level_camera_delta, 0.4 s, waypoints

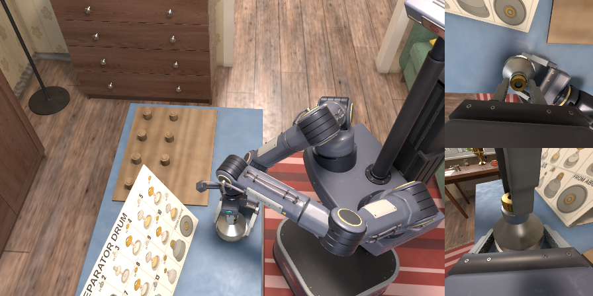R 26 1194 627, -37 42 -83, -92 0 40, 102. L 23 1109 626, 0 100 0, 13 0 99, 42. Base. Camera 1213, 0 78 62, 100 0 0

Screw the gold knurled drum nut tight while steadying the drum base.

R501500500500500500489 L501500500500433501500 B500500500
